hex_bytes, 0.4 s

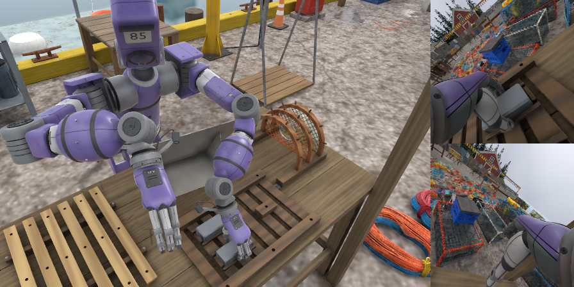R -90 578 406, 8 96 -26, 38 -27 -89, 96, tips 15 -12 123, 21 106 124, 4 106 125, -13 107 122. L 85 925 570, 2 100 3, -62 -1 79, 58, tips 15 -10 125, 24 -83 125, 7 -83 126, -10 -41 62. Base. Camera 962, 1 64 77, 100 -2 0

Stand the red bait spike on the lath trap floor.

8008008008008008000008008008008008008008008008008008008007FE8017C18008008006577FF7F1800800800800800800800800800815800800800
